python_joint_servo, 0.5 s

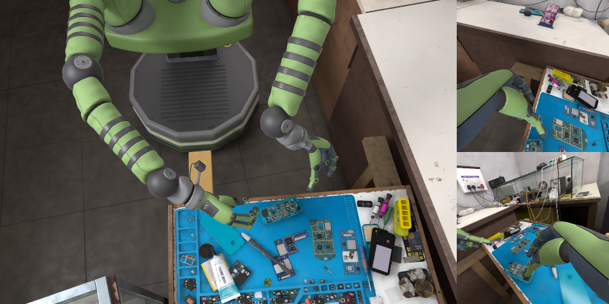R joints 2 83 50 47 -21 32 -5, 798 192 121, -26 67 -69, 88 45 11, 28, tips 15 20 147, 23 62 144, 6 63 144. L joints 18 44 25 89 97 -74 1, 742 396 131, 56 13 -81, 52 -82 23, 39, tips 16 -2 146, 15 -80 144, 7 -33 82. Torso joints 290. Camera 1113 156 1153, -42 -1 -91, 6 100 -4
right.servo_j([0.030, 1.450, 0.870, 0.815, -0.374, 0.562, -0.094])
right.gripper.move(0.028)
right.move_thumb(0.015, 0.020, 0.147)
right.move_index(0.023, 0.062, 0.144)
right.move_middle(0.006, 0.063, 0.144)
left.servo_j([0.317, 0.767, 0.437, 1.562, 1.689, -1.295, 0.015])
left.gripper.move(0.039)
left.move_thumb(0.016, -0.002, 0.146)
left.move_index(0.015, -0.080, 0.144)
left.move_middle(0.007, -0.033, 0.082)
torso.move(0.290)

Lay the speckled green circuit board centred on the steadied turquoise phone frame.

finish()
